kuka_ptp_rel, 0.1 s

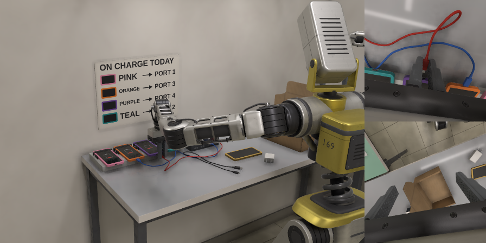R joints 0 125 30 120 -45 94 -139, 290 -281 1139, 0 0 -100, 0 100 0, 110. L joints 65 56 -63 75 75 -92 24, 501 400 862, -1 0 -100, -14 99 0, 11. Torso joints 380. Base. Camera -833 935 1518, 85 -40 -33, -42 -91 2

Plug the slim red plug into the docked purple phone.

L: PTP_REL {A1 0.01, A2 -0.04, A3 0.01, A4 -0.17, A5 -0.02, A6 0.03, A7 -0.13}
L: GRIP(0.0)
